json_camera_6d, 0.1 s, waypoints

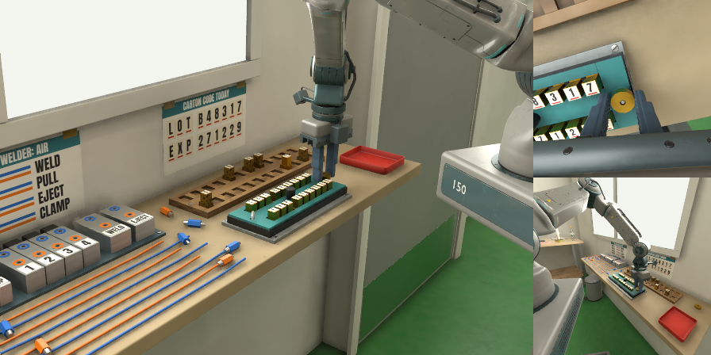R 120 -10 1441, -3 93 37, 73 -23 64, 29. Base. Camera 1329, 3 -93 -37
{"arm": {"position": [0.120, -0.010, 1.441], "rotation": [-0.678, -0.294, 0.674, 0.735, -0.230, 0.638], "gripper": 0.029}, "base": [0.000, 0.000, 0.000]}

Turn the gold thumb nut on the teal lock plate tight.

{"arm": {"position": [0.121, -0.027, 1.434], "rotation": [-0.762, -0.264, 0.591, 0.646, -0.264, 0.716], "gripper": 0.035}, "base": [0.000, 0.000, 0.000]}
